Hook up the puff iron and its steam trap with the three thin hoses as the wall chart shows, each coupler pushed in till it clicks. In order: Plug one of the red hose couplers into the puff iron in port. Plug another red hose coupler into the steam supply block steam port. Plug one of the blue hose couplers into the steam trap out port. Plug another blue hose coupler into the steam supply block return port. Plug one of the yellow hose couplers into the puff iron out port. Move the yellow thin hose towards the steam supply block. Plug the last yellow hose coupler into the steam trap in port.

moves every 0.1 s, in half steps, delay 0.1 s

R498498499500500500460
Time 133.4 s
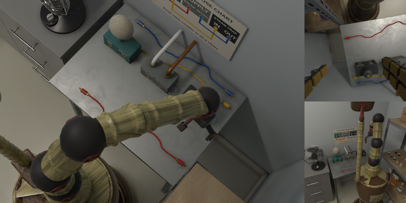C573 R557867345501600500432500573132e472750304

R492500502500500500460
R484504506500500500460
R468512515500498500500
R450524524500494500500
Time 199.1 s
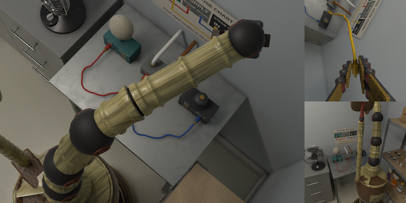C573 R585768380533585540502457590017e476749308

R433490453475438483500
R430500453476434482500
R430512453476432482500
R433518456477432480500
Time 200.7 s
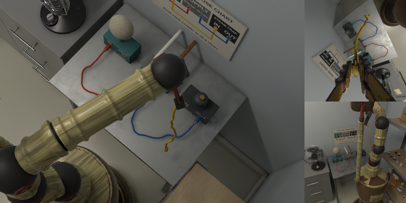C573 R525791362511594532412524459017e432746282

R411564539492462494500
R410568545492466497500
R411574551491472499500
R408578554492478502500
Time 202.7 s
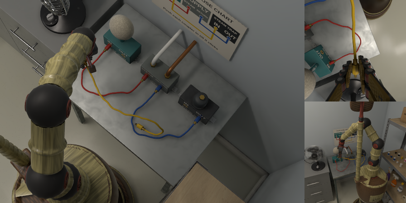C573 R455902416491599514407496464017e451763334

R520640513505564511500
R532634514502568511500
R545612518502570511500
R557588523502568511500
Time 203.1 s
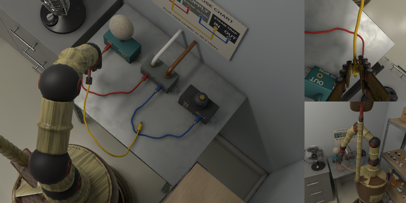C573 R459932419491598519401489509017e456778352

R569554527499564512500
R578532528498560511500
R574516533497550508500
R563512532497536505500
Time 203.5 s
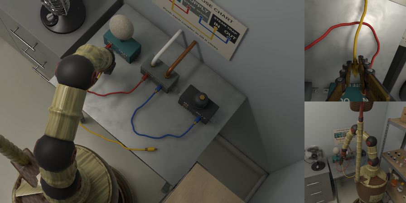C573 R471942425492597522413482546017e463785358

R545508530499522502500
R532506524500510500500
R519502515501504498500
R512498511
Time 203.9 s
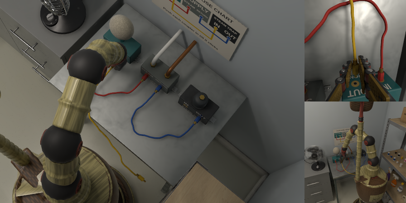C573 R482946432493597521424481562017e470789364

hold
hold
hold
hold
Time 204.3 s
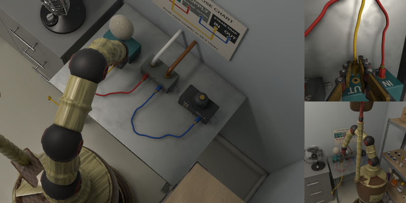C573 R483946433493597522424481562017e470790365

hold
R502496497
hold
hold
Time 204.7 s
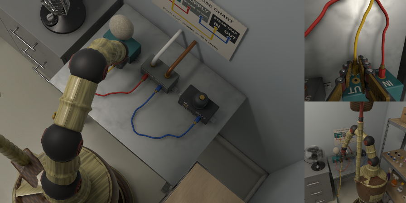C573 R484946433493597522424481562017e470790365

R501496496
hold
hold
hold
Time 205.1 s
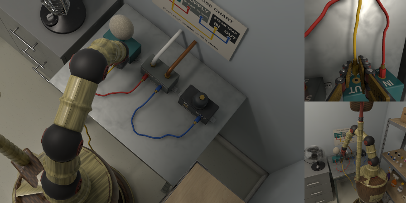C573 R484946433493597522424481562017e470790364

hold
hold
hold
hold
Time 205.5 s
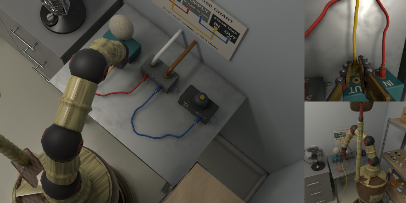C573 R484946433493597522424481562017e470790365

hold
hold
hold
R502496504
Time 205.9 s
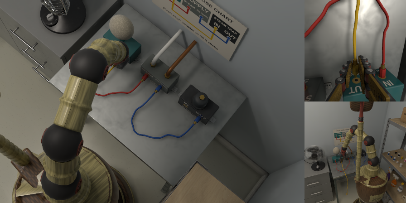C573 R484946433493597522424481562017e470790365

R508494510500498500500
R509494511
R509496508
R507496504
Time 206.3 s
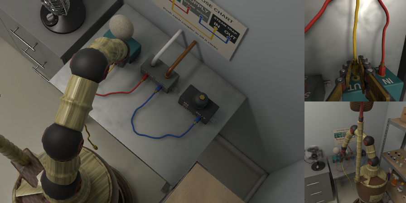C573 R485945435493597521423481561017e471790365

hold
R502496501
hold
R502498501
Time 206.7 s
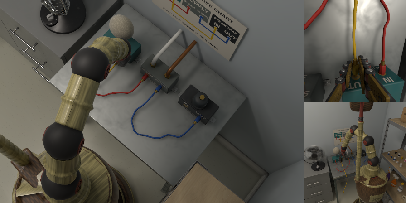C573 R486946436493597521423481561017e471791366

hold
R502498501
R505496503
hold
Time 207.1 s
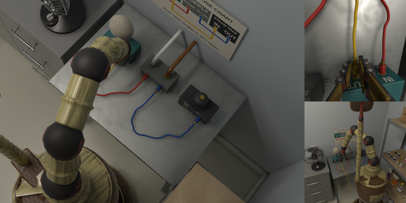C573 R486946436493597521423481561017e471791366

hold
hold
hold
hold
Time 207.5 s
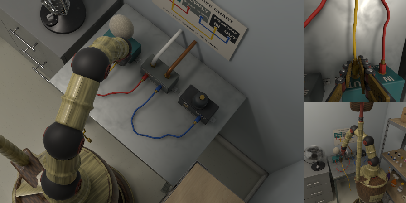C573 R486946436493597521423481561017e472791366

hold
hold
hold
hold
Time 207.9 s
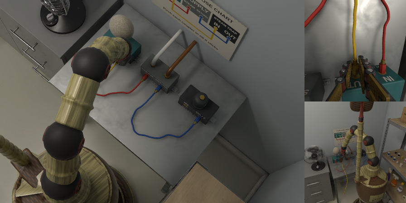C573 R486946436493597521423481561017e472791366

hold
hold
hold
hold
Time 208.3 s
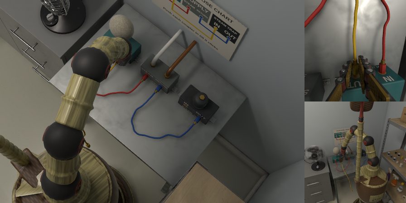C573 R486946436493597521423481561017e472791366

hold
hold
hold
hold
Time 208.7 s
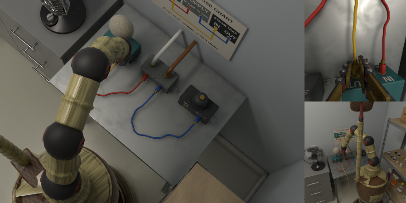C573 R486946436493597521423481561017e472791366

hold
hold
hold
hold
